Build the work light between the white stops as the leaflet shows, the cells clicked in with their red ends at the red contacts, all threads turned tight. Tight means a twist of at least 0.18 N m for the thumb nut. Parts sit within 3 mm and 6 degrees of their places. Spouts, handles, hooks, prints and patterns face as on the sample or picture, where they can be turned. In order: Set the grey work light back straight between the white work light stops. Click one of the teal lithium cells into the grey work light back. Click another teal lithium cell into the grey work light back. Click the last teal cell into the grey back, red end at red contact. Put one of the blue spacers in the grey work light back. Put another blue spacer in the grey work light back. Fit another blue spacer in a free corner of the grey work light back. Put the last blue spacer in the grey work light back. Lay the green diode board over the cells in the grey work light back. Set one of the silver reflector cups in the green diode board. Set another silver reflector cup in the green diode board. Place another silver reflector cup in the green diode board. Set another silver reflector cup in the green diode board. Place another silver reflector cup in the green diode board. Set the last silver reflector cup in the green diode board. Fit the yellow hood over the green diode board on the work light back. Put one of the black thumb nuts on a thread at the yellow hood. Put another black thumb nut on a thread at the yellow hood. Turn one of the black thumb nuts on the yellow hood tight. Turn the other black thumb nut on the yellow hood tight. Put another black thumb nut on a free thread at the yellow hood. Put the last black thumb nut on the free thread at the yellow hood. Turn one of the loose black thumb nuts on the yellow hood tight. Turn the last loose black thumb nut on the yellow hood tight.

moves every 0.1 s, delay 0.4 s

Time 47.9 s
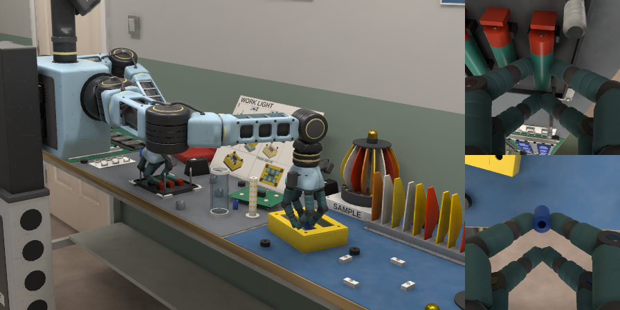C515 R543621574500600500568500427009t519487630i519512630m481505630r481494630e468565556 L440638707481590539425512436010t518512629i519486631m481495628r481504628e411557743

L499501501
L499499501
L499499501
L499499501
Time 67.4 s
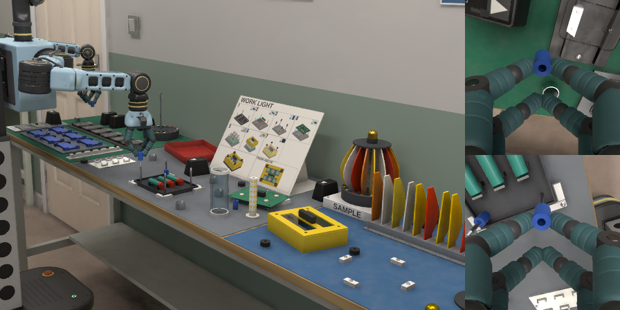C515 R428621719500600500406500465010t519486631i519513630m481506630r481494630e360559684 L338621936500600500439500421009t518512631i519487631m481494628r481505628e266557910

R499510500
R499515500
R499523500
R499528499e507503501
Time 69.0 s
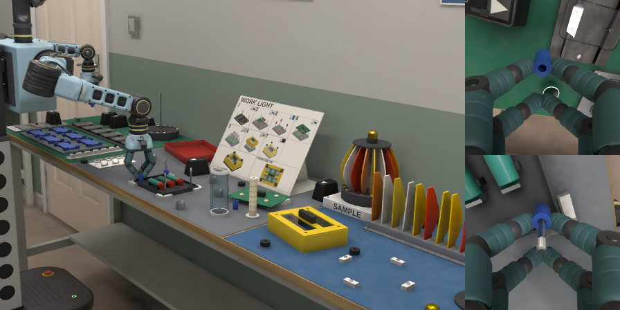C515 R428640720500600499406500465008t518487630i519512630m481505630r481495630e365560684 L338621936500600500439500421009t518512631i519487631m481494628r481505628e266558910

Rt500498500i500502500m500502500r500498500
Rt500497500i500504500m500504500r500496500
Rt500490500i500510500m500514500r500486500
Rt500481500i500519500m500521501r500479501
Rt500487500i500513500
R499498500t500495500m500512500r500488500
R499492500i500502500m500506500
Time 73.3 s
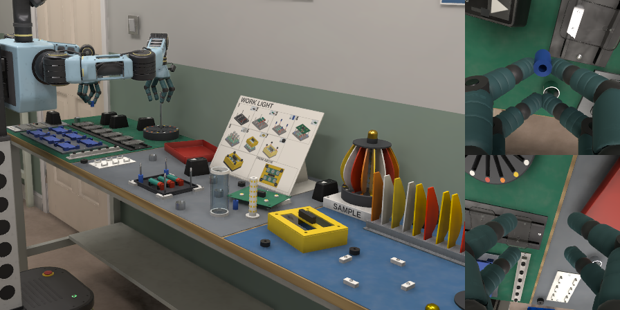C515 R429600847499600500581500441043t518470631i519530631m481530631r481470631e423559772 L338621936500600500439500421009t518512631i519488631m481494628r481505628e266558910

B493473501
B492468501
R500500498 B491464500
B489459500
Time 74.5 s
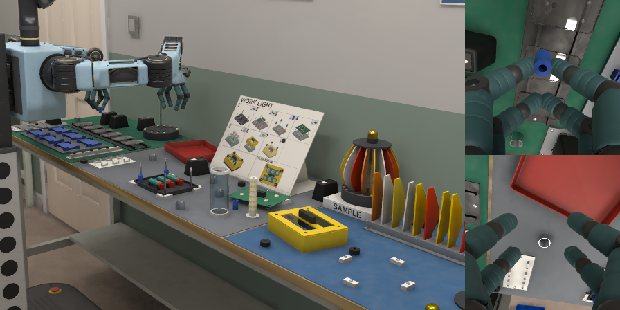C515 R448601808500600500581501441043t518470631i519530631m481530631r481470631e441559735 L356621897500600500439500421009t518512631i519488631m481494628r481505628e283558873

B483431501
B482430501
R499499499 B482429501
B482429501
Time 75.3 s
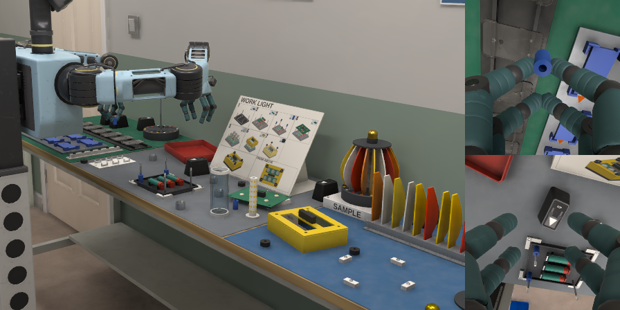C515 R474600754500600500581501442043t518470631i519530631m481530631r481470631e468559682 L382621842500600500440500420009t518512631i519488631m481494628r481505628e309558819

B483433501
B484436501
B485439501
B485442501
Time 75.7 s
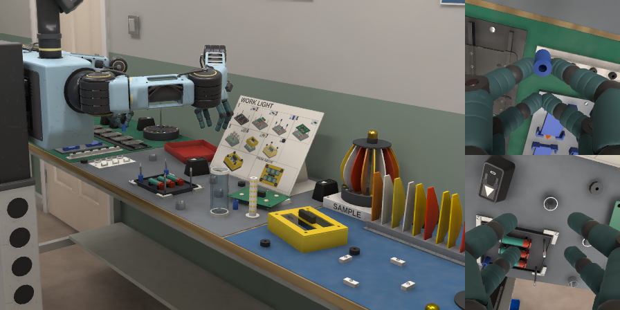C515 R488600726499600500582501442043t518470631i519530631m481530631r481470631e482559654 L396621814500600500440500420009t518512631i519488631m481494628r481505628e323558790

B486445501
B487448501
B488452501
B489457501
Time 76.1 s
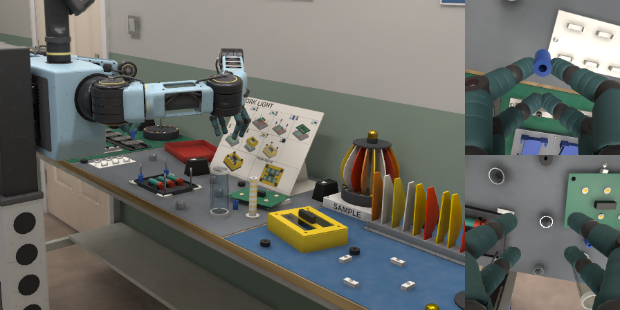C515 R501600701499600500582501442043t518470631i519530631m481530631r481470631e495559628 L409621788500600500440500420009t518512631i519488631m481494628r481505628e336558764

B490462501
B492467501
B493472500
B494477500
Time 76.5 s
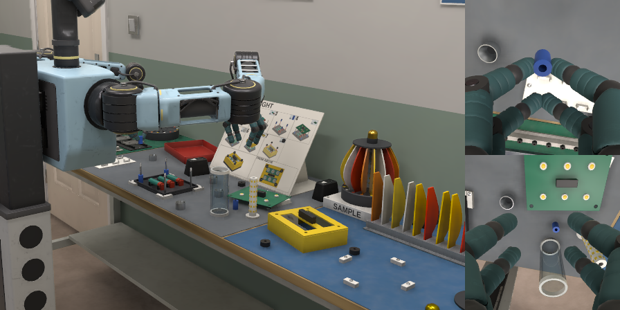C515 R511600681499600500582501443043t518470631i519530631m481530631r481470631e506559607 L419621768500600500441500420009t518512631i519488631m481494628r481505628e346558742

B495482500
B497487500
B498492500
hold
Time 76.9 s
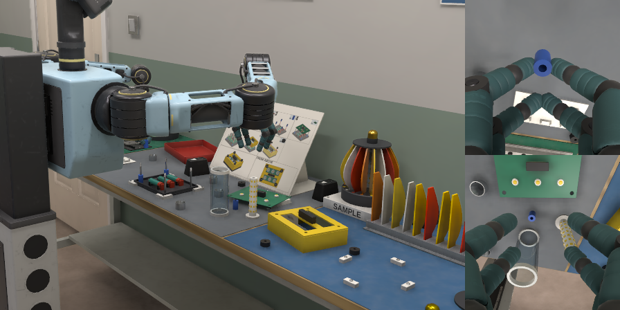C515 R518601668499600500582501443043t518470631i519530631m481530631r481470631e513559594 L425621755500600500441500419009t518512631i519488631m481494628r481505628e353558729

hold
hold
hold
hold
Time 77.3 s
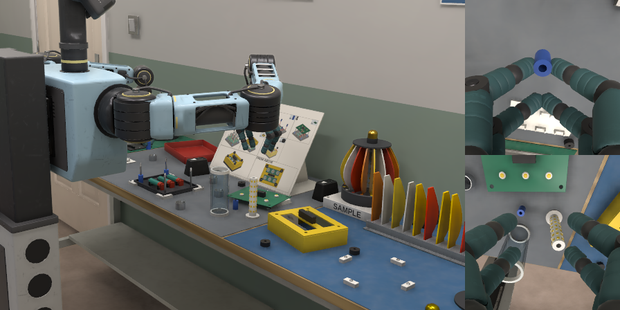C515 R520600663499600500582501443043t518470631i519530631m481530631r481470631e516559588 L427621751500600500441500419009t518512631i519488631m481494628r481505628e356558723

hold
R500509503 L504497490500489500500
R499520508 L510495482500477500500
R499536515500501500500 L518492469500461500500
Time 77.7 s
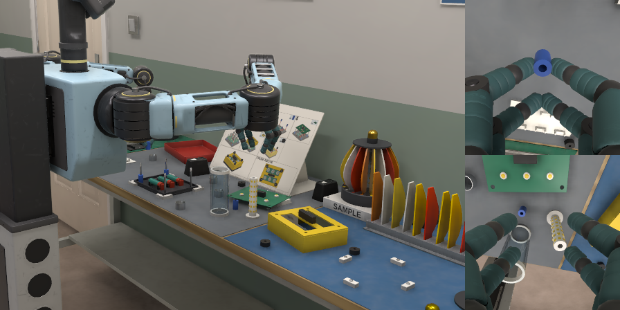C515 R520600664500600500582500443043t518470631i519530631m481530631r481470631e516559588 L427621751500600500441500419009t518512631i519488631m481494628r481505628e355558723

R500547521 L524490460500449500500
R499555523500502499500 L529491453500441500500
R499555524 L533492450500437500500e526491503
R499547520 L535495449499435500500
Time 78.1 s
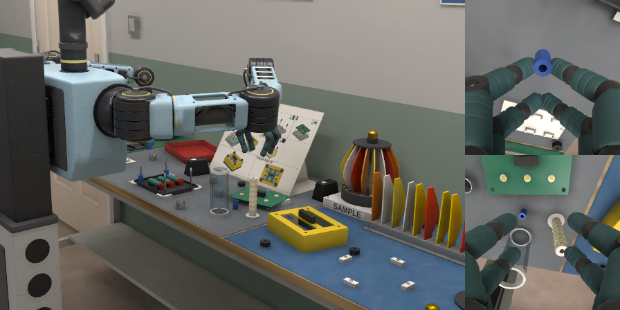C515 R520604666499600500582501443043t518470631i519530631m481530631r481470631e516560589 L429620748500600500453500412009t518512631i519488631m481494628r481505628e356557723

R499536515 L537497449499434500500
R499522508 L538499450500434500500
R499511504 L540500450500434500500
L541501452500434499500e548493495
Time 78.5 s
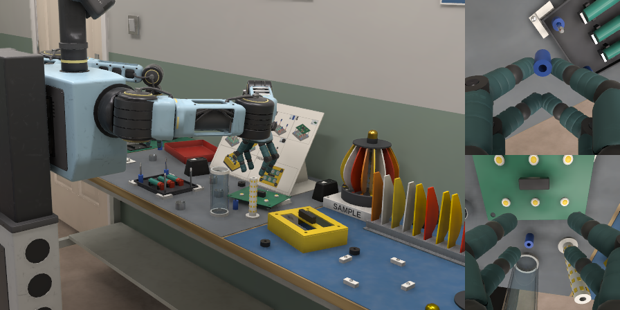C515 R519621673500600499581500441043t518470631i519530631m481530631r481470631e513567596 L439618734500600501517501401009t518512631i519488631m481494628r481505628e362556724

L542503453500434499500e549494492
L543506457500435499500e550496489
L541508460500438499500e550498486
L535508467500447499500
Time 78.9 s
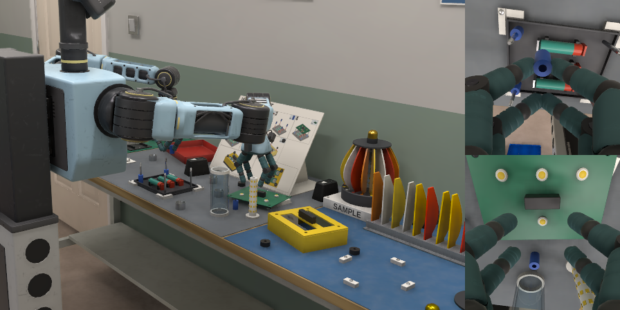C515 R519629677500600499581500441043t518470631i519530631m481530631r481470631e510571601 L452617718499600500579501438009t518512631i519488631m481494628r481505628e375554724

L526506475500459499500
L516504485500474499500
L507502492
R499499499
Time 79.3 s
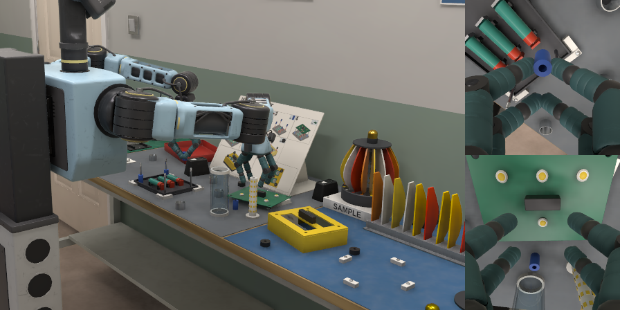C515 R519629677500600500581500441043t518470631i519530631m481530631r481470631e510571601 L466620705499600500600501506009t518512631i519488631m481494628r481505628e391552722

hold
hold
hold
R500501500 L499501501
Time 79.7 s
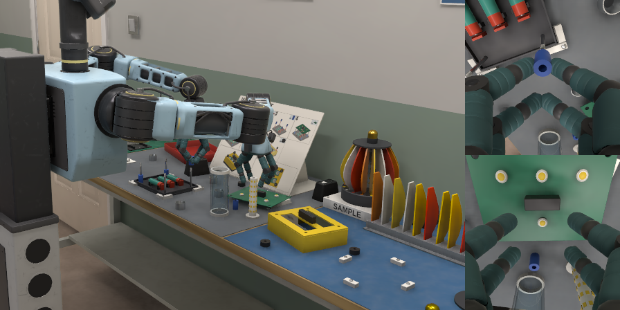C515 R519629677500600500581500441043t518470631i519530631m481530631r481470631e510571601 L472621700500600500594500534009t518512631i519488631m481494628r481505628e399552719

R501504501 L498503502
R501510501 L498506502
R500516500 L498508501
R499521499 L499509500
R499522499 L499511500
R499518499 L499518499
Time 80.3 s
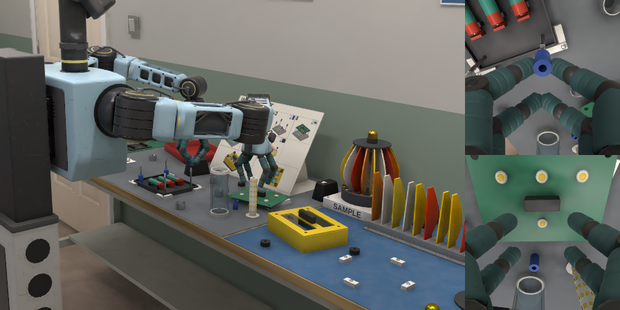C515 R520629677500600500581500441043t518470631i519530631m481530631r481470631e510571601 L472621700500600500594500535009t518512631i519488631m481494628r481505628e399552719

R499513499 L499526499
R499508499 L499530499
L500529499
L499524499
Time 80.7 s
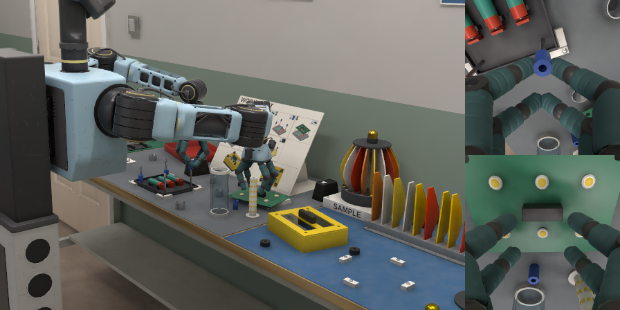C515 R520635677500600500581500441043t518470631i519530631m481530631r481470631e509573602 L472625700500600500594500535009t518512631i519488631m481494628r481505628e399554719

L499519499
L499513499
L500509499
hold
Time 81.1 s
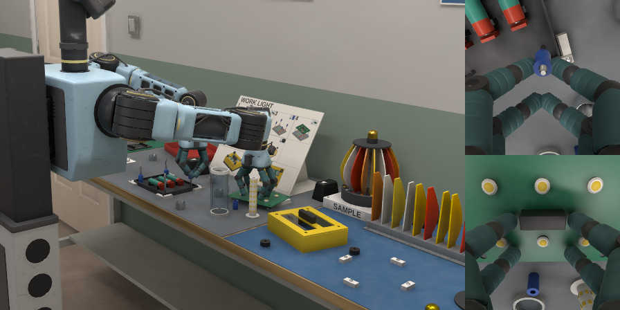C515 R520639677500600500581500441043t518470631i519530631m481530631r481470631e509575602 L472634700500600500594500535009t518512631i519488631m481494628r481505628e400558719

L499502499
hold
hold
Rt500505500i500495500m500495500r500506500 Lt500489496i500519491m500512494r500488494
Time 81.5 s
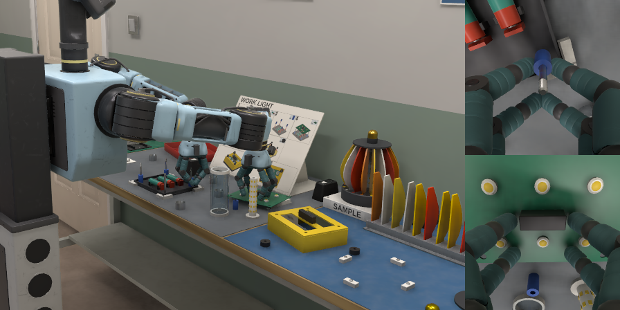C515 R520639677500600500581500441043t518470631i519530631m481530631r481470631e509575602 L472639700500600500594500535009t518512631i519488631m481494628r481505628e401560719

Ri500490500r500510500 Lt500496498i500507497m500504498r500496498
Rt500505500i500496500m500495500r500505500 Lt500501500i500499500m500499500r500501500
Rt501500500i500501500m500495500r500505500 Lt500503500i500497500m500497500r500503500
Rm500495500r500503500 Lt500505500i500495500m500495500r500505500
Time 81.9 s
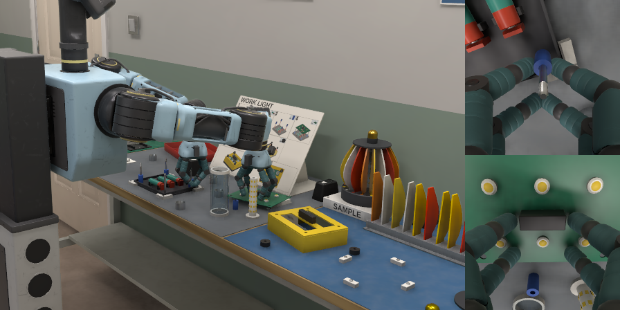C515 R520639677500600500581500441043t518470631i519530631m481530631r481470631e509575602 L472640700500600500594500535009t518512631i519488631m481494628r481505628e401560719

Rt500507498i500488497m500491497r500510497 Lt500508500i500492500m500490501r500511501
Rt500519493i500470489m500475489r500526489 Lt500505500i500494500m500490502r500511502
R499498499t500529487i500457477m500463478r500537477 Li500497500m500492502r500509502
R499491499t500531486i500455474m500467479r500533478 Lm500495501r500506501
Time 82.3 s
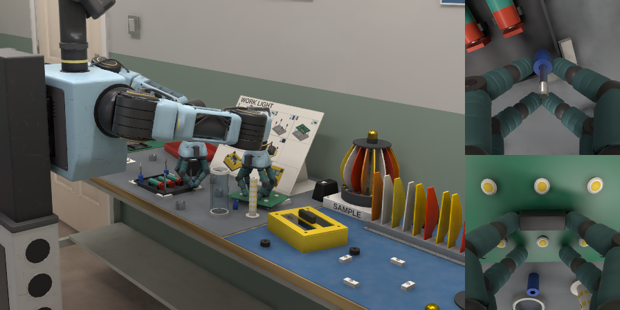C515 R520639677500600500581500441038t519473631i519528631m481523631r481478631e509575602 L472640700500600500594500535014t518515631i519485631m481492629r481507629e401560719

R499481498501500501500t500532486i500454473m500475484r500524483 L499498499m500497501
R500467493t500531486 L499491499
R499454486 L499481499
R499441476500500500500i500453472m500476483 L500464499500501500500m500499500
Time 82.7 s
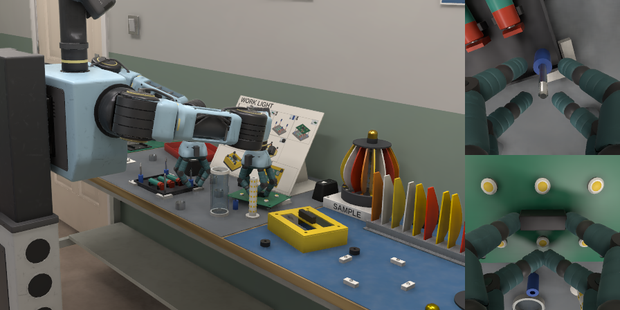C515 R520639677500600500581500441033t519476630i519525631m481506625r481496624e509575602 L472640700500600500594500535026t518521631i519479631m481482630r481518630e401560719

R499433468 L503451496500505500500
R499432458i500454473 L518449484500521500500
R499436449 L534456470500539500500
R500451437t499530487m500477484r500524484 L548471456500555500500
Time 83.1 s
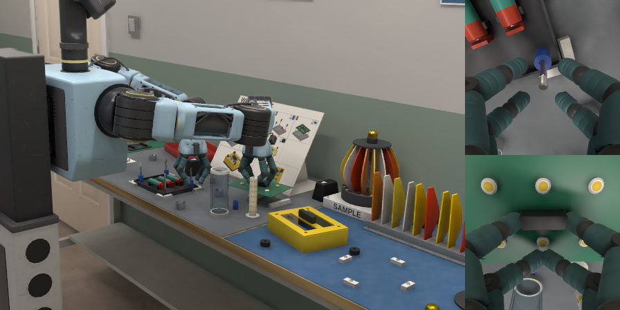C515 R520628675499600501581501441032t519477630i519525631m481505625r481496625e511571599 L472636700500600500594500535026t518521631i519479631m481480631r481521631e401559719

R501466428 L555484448500564500500
R500483421 L557494443500568500500
R499496418i500455474r500523484 L557500441500569499500
R498508418 L553512441500567499500
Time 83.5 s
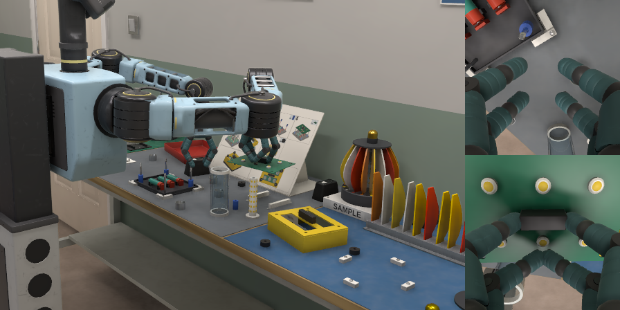C515 R520607662500600501581501441032t519477630i519525631m481505625r481496625e516563587 L479621695500600500600500508026t518521631i519479631m481479631r481521631e404554717

R497515422 L548523445500561499500
R496518435t501529488i500455475m500478485 L533533459500545499500
R497516451 L519535475500528498500
R497511471 L507526489
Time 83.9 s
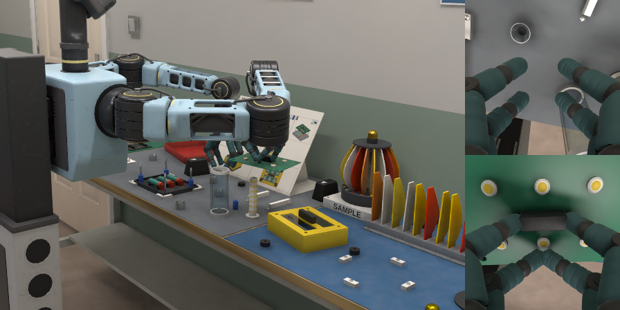C515 R521602637500600502581501441032t518477630i519525631m481505625r481496625e519561564 L498619678499600500578501438026t518521631i519479631m481479631r481521631e423555703

L502515497
hold
hold
hold
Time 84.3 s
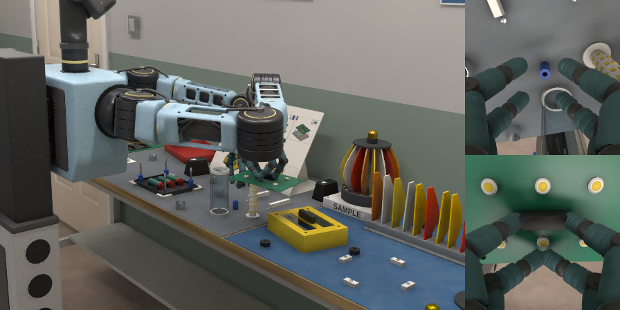C515 R521608616500600501581501441033t519476630i519525631m481506625r481496625e514563542 L509628665499600500540500408026t518521631i519479631m481479631r481521631e435563684

L498500500500500500500
hold
hold
L498499500
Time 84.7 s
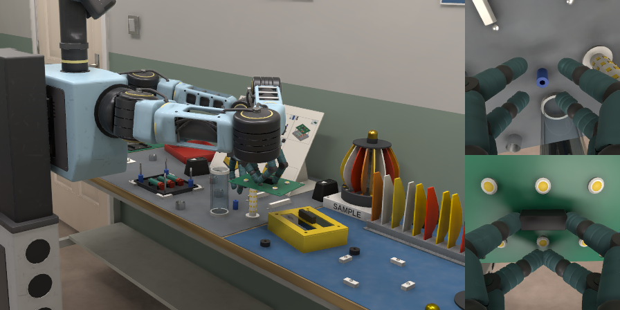C515 R521609614500600500581501441033t519476630i519525631m481506625r481496625e513563539 L510631665500600500538500407026t518521631i519479631m481479631r481521631e436565683

hold
hold
R498498501 L497499501
hold
L497499501
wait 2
L498501499i500501500
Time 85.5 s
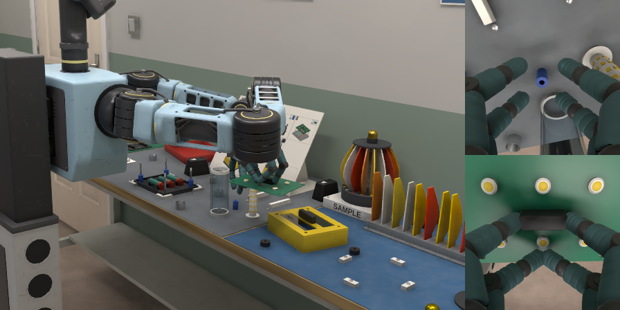C515 R521609614500600500581501441033t519476630i519525631m481506625r481496625e513563539 L510631665500600500537500407026t518521631i519479631m481479631r481521631e436565683

L497504499t500494499i500509498m500509498r500492498
L497510499t500499500i500501500m500501500r500500501
L497516499t500492497i500512496m500512496r500488496
L498520500t500502501i500497501m500497501r500502501
